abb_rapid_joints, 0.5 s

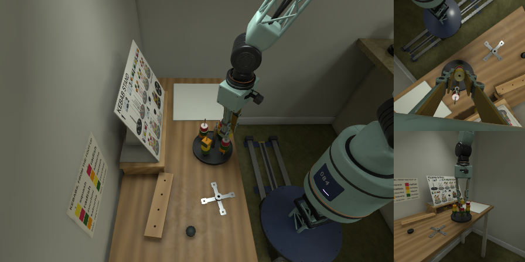R joints 26 25 132 1 23 -152, 514 -238 182, 0 1 -100, 82 57 0, 33. Torso joints 158. Base. Camera 821 286 874, -20 -61 -77, -96 26 5
MoveAbsJ [26.4,25.0,132.0,0.7,23.0,-151.9], vmax, fine, tool0;
g_MoveTo 32.9;
Set_torso [157.7];
Set_base [0.0,0.0,0.0];

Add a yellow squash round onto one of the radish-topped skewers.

MoveAbsJ [26.4,28.3,133.0,0.8,19.0,-152.0], vmax, fine, tool0;
g_MoveTo 50.2;
Set_base [0.1,0.1,0.0];
